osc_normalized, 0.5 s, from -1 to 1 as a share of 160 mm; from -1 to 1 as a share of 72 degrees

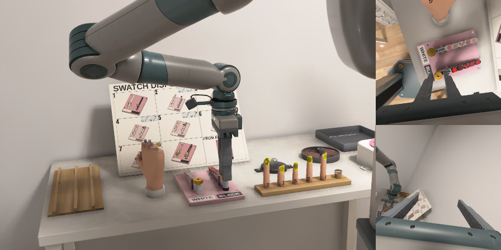R 546 -80 562, 35 94 -7, 87 -29 40, 128. L 382 341 60, 0 0 -100, 98 21 0, 33. Camera -738 311 498, 96 11 -26, 10 -99 -4

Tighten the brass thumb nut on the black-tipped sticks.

[0.000, 0.000, 0.000, 0.000, 0.000, 0.000, -1.00, -0.001, -0.002, -0.004, -0.002, 0.001, 0.772, 0.48]
